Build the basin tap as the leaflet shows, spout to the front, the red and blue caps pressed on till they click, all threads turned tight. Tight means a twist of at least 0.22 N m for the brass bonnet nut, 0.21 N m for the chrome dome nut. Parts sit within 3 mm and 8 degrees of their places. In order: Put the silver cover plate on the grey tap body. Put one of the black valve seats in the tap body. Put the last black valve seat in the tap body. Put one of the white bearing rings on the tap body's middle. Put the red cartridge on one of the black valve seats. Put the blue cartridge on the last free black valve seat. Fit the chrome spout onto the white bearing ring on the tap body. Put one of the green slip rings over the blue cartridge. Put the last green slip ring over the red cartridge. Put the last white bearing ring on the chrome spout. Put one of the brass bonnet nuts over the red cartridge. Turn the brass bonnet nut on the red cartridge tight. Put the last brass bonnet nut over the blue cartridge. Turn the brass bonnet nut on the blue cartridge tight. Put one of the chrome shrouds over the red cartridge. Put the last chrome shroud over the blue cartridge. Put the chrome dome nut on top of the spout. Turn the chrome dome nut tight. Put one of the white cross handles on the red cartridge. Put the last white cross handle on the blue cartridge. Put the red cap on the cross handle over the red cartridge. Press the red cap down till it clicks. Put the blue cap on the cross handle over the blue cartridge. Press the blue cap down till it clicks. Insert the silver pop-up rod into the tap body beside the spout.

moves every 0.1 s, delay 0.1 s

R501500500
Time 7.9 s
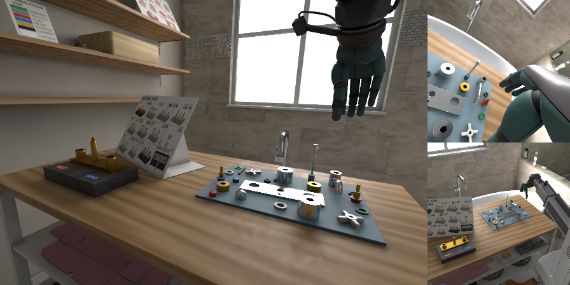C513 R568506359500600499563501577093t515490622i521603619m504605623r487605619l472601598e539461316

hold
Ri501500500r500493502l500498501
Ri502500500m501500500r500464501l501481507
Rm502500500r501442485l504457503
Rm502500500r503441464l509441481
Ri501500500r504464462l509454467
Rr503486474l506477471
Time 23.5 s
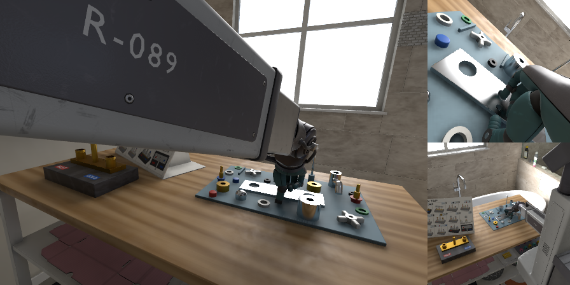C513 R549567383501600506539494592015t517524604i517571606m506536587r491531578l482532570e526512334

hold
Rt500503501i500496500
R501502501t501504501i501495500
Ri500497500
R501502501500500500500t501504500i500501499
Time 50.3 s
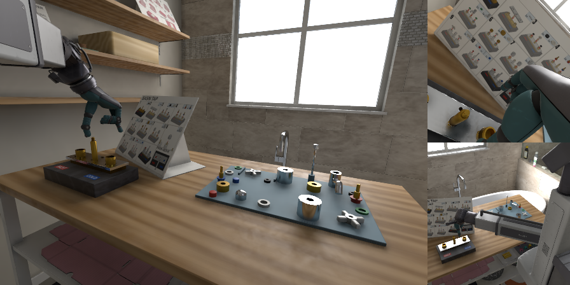C513 R423528412496600498561504579051t516500622i516596621m506536587r491531579l482532570e420477364

R539498499501518501500t500511488i500490491
R538498499501518500500t500510487i500490486
R538498500501518500500t501509490i501490487
R538498500501519501500t501509493i502490492
R538498499501518501500t501507496i502490497
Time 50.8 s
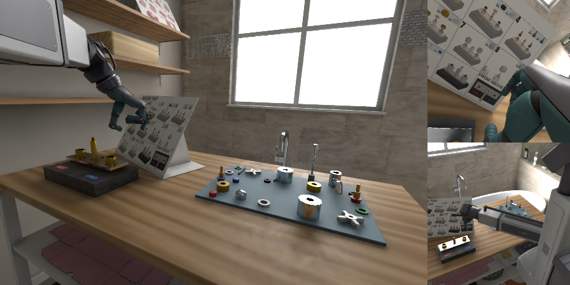C513 R444527411494600502584504554026t516517607i516578607m506536587r491531579l482532570e432477367

R538499499501518500500i500498499
R539499499501518500500t500504499i500497500
R539500500501518500500t500502500i500497499r500500499
R539500500501518499500t500507498i501491497m500499498r500499497l501500498
R539500499501518499500t500501500i500499500m500500501r500500499l500500501
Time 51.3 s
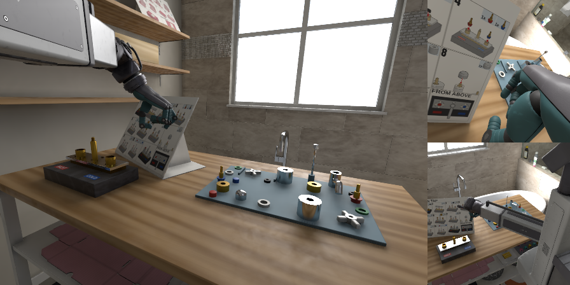C513 R462527410494600506597504526015t517524604i517572605m506536586r491531579l482532570e442477371

R538500499501518500500t501505499i501495499m500500499r500500498l501500500
R538501499501518500500t500498500i499503501m500501501r500500501l500500502
R539501499501519499500t500498500
R538501499501519499500
R538501500501518499500
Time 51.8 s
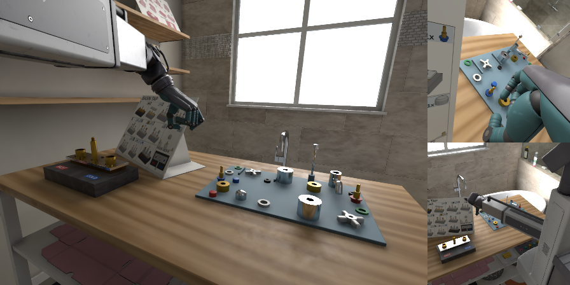C513 R483527409498600509600503491012t517526603i517569605m506536586r491531579l482532570e456477378

R538502500501518499500r500500499
R538503499501518499500
R537506499501518499500
R535510500501518499500
R533513500501518499500
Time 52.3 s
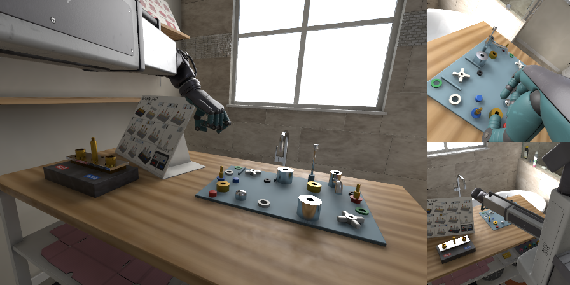C513 R505529409503599512589502454014t517525604i517570605m506536586r491531579l482532570e475480388

R532516499500518498500
R531518499500518498500
R531520500501518498500
R531521500501518498500
R531522499500518499500
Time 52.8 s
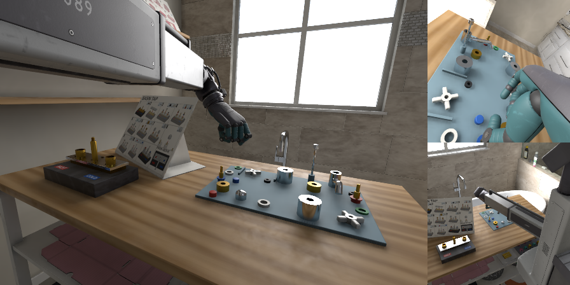C513 R522539408510599511568501427014t517525604i517570605m506536586r491531579l482532570e491489397

R531522499500518499500
R531522500501518498500
R531521500501518498500
R531522499500518499500
R527523499500516499500
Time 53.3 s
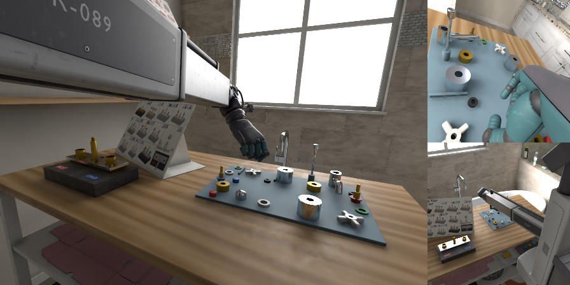C513 R538550407516598507543500409014t517525604i517570605m506536586r491531579l482532570e506498404

R520525500501512499500
R512520500501507499500
R505509499
hold
hold
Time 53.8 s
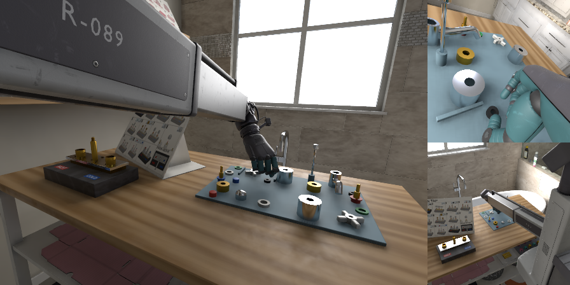C513 R547561407519598505524500403014t517525604i517570605m506536586r491531579l482532570e518508408

R501500500
hold
hold
R500500500
hold
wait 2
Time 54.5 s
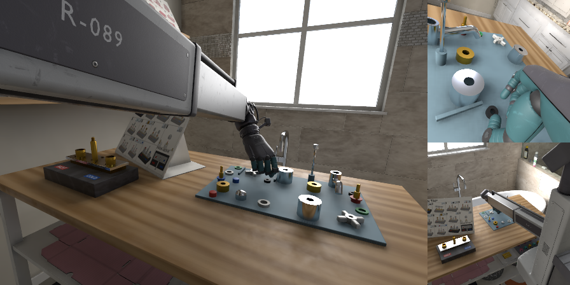C513 R546561407519598505525500403014t517525604i517570605m506536586r491531579l482532570e517508407

R501508500
R501515500
R501514500500500499500
R501509500
R501506500
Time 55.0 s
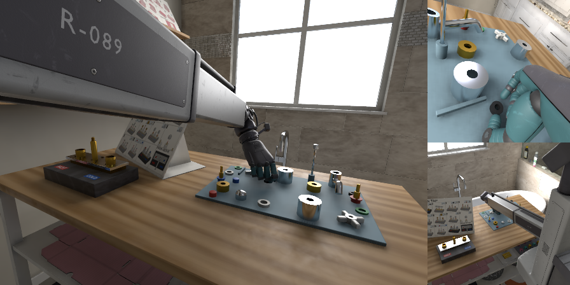C513 R546566407520598505525500403014t517525604i517570605m506536586r491531579l482532570e517513408

R501505500
hold
Ri500500501
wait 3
Rt500501500i500499501
Rt500505501i500496501
Rt500505500
R501502501i500496500
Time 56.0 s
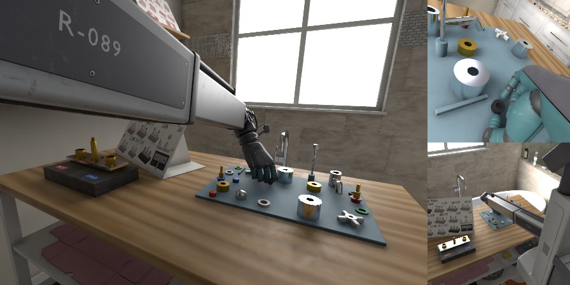C513 R547567407520598504525499403011t517527604i517569605m506536586r491531579l482532570e517514408

Rt500502500i500495500
Rt500502500i501495500
hold
Rt500502500i500495499
Rt500502500i500495499
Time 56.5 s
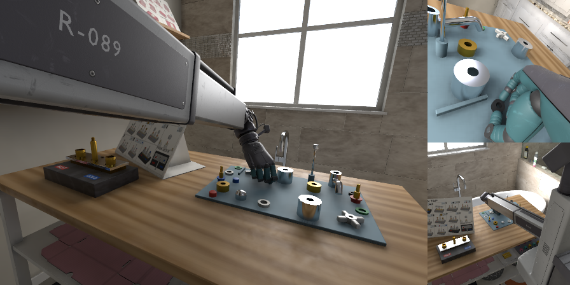C513 R547567407520598504525499403005t517531604i518566605m506536586r491531579l482532570e517514408

Rt500501500i500498500
Rt500500499i500498499m500500499r500500498l501500499
Rm500498496r500499496l501500497
R501501500t501502499i501496499r500499496l502499496
R501497500m500498496r500499496l501499496
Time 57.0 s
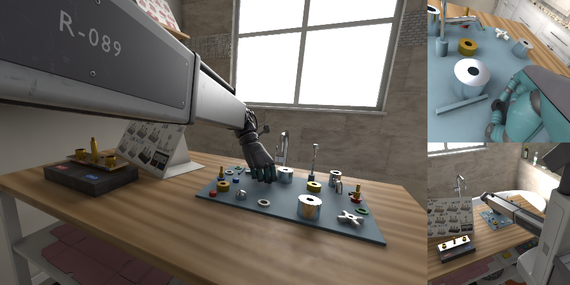C513 R547567407520598505525499403002t517532603i518563604m506535583r491530576l482531567e517514408

R500493500m501498496r500499496l501499496
R498487500500497500500t500503499m501499496r500499496
R494481500500493500500i500498499r500499496l501500498
R488476500500488500500m500500498r500500497
R483474500500484500500t500502499l500501500
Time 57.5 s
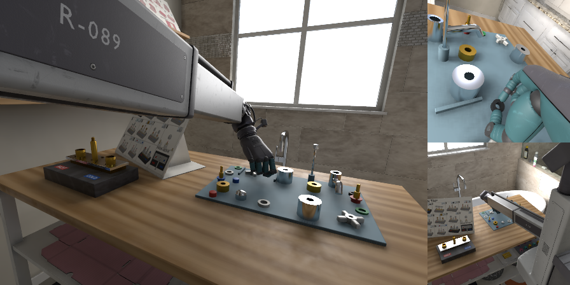C513 R544560407519598506532500405001t518532604i518563605m507533579r492529571l483530563e515509407

R481473501500482500500
R482473501500481500500
R482474501500481500500
R481473501500481500500
R481473500500481500500
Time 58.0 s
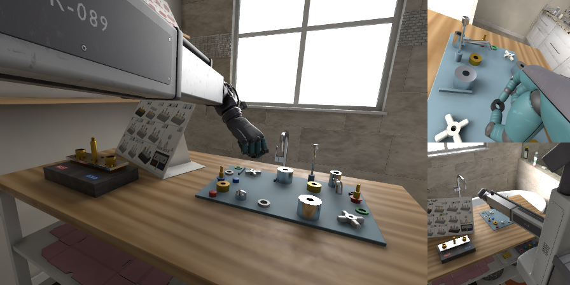C513 R534546408516598512562500422001t518532604i518563605m507533578r492530570l483531562e500496398

R482472501500481500500
R482473501500482500500
R482473501501482500500
R482473501501481501500
R482473501500481501500
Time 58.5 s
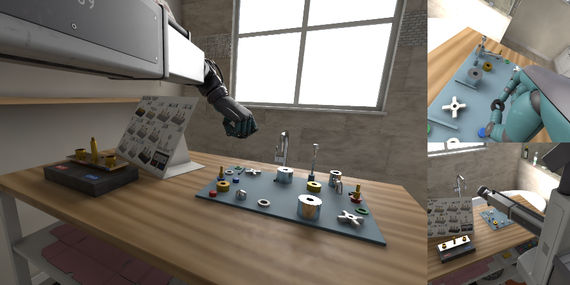C513 R522529410509598518588500452001t518532604i518563605m507533578r492530570l483531562e485480386

R482474501500481500500
R482473501501481500500
R482473501501482500500
R482473501500482500500
R482474501500481500500
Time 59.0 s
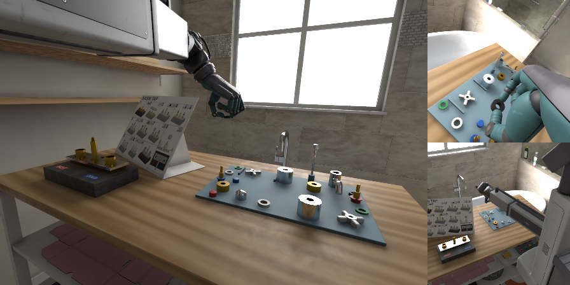C513 R511514411503598520599500486001t518532604i518563605m507533578r492530570l483531562e477468376

R482476501500481501500
R480478501501481501500
R478481502501481500500
R477485502500482500500
R475488502500482501500
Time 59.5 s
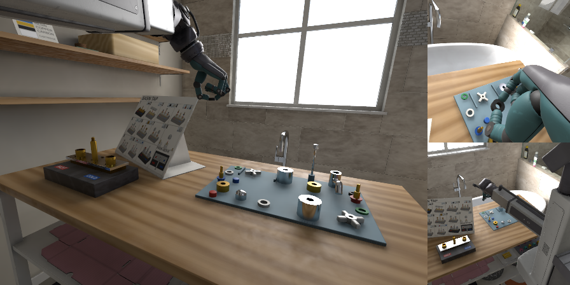C513 R498503412495598520598500521001t518532604i518563605m507533578r492530570l483531562e471458368

R473491502500481501500
R472494502501481501500
R471496502501481501500
R469498502500481500500
R469500503500481500500
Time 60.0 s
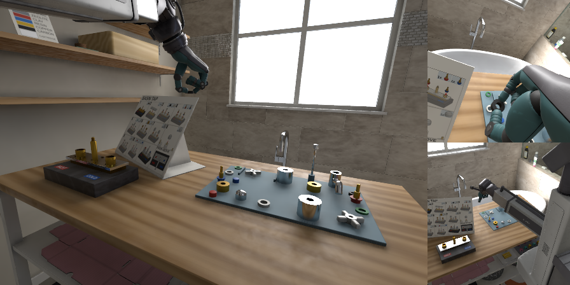C513 R483500413489598517586501551001t518532604i518563605m507533578r492530570l483531562e466456362

R469500503500481501500t499502499i500497499l501500501
R469500503500482501500m500500499r500500498l501500500
R468500503501482501500i501496498r500500497
R468500503501481501500m500500498
R469500503500481501500l501500500
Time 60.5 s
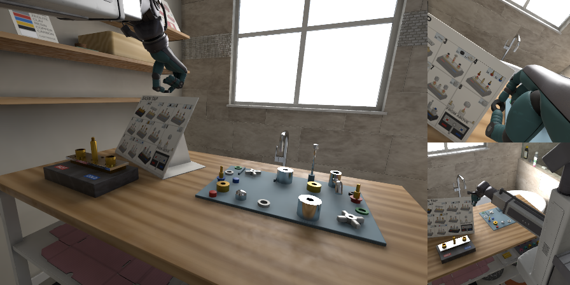C513 R465500415483598513562501578001t517532604i518563605m507533577r492530570l483531562e459456360

R469500503500481501500
R469499503500481501500
R469499503500481501500
R468500503500481501500
R468500503500481501500
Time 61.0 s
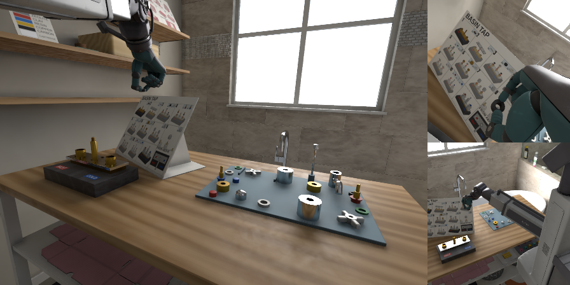C513 R446499416479598506531501595001t517532604i519563604m507533576r492529569l483531561e453456361

R468500503500481501500
R468500503500482501500
R469500503500482501500
R469500503500481501500t501503498i500497499r500500498
R468500503500481501500
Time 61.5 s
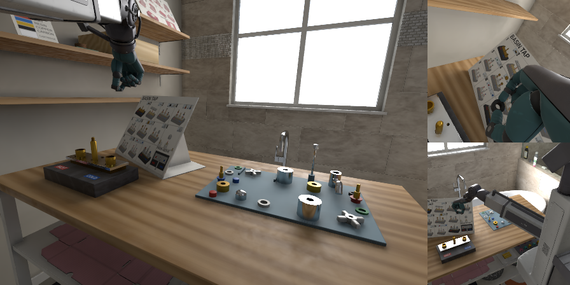C513 R426499418478598497492501600000t517533604i518563604m507533576r492529569l483531561e445456367

R469500503500481500500
R470502503500481500500
R472505503500481501500
R475509503500482501500
R478513503500482501500
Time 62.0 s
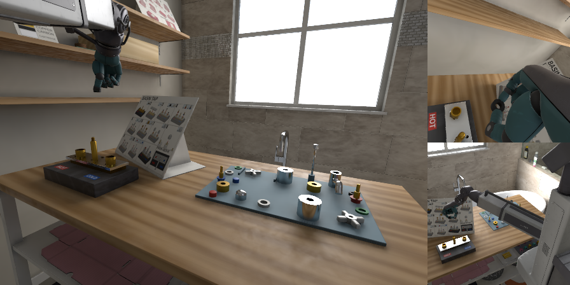C513 R409502420481598490457500590000t518533604i518563605m507533576r492529569l483531561e438457376

R481517502500481501500
R484521502500481501500
R487525502499482500500
R489528502500481500500
R491530501500481501500t500502499
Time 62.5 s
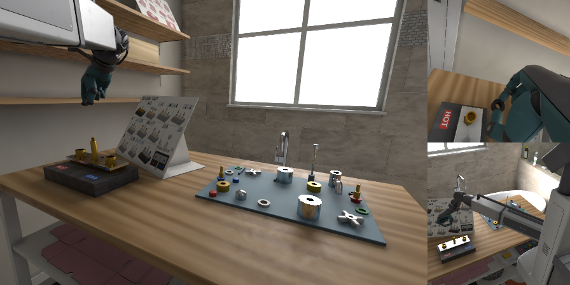C513 R400514420485598484428500569000t518533604i518563605m507533576r492529569l483531561e434468387

R492531501500482501500
R492532501500482500500
R491532501500481500500
R491531501500481500500
R492531501500481500500
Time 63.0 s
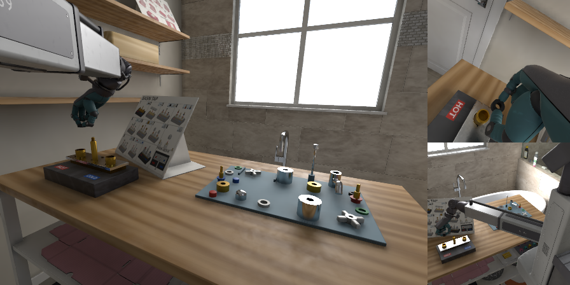C513 R395532421491598480408500540001t518533604i518563605m507533576r492529569l483531561e431483398

R492531501500482500500
R494528501500487500500
R497523500500492500500
R499513500500496500500
Rt499502499i500497499m500500501r499500499
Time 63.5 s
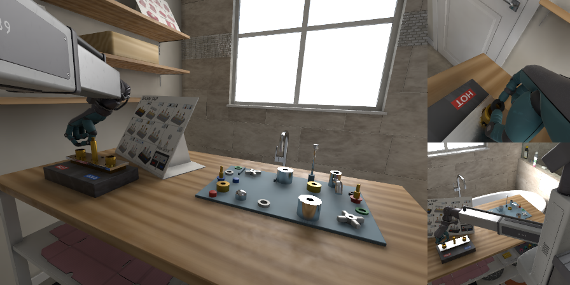C513 R392545421496598478402500519001t518533604i518563605m507533576r492529569l483531561e427494405

R501499500m500500502r499500500l500500502
hold
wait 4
R501499501
hold
R502499500
